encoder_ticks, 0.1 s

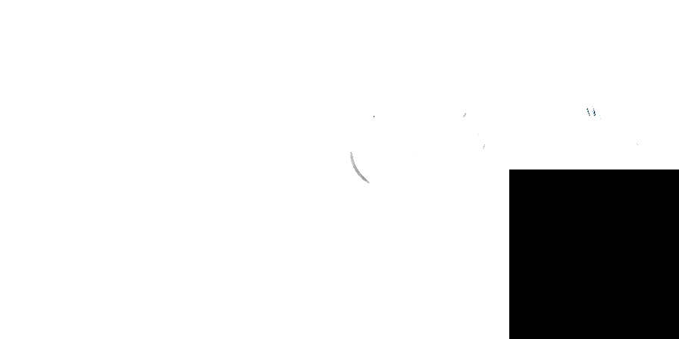R joints -14 2 13 113 -50 56 84, 519 45 1224, 53 -44 -73, -55 -83 10, 0. Torso joints 415. Camera 413 434 1763, 21 -55 -81, -97 -19 -13
1891,2076,2193,3337,1475,2684,3009,0,415

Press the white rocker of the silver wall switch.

1879,2087,2197,3367,1395,2671,3122,1,415
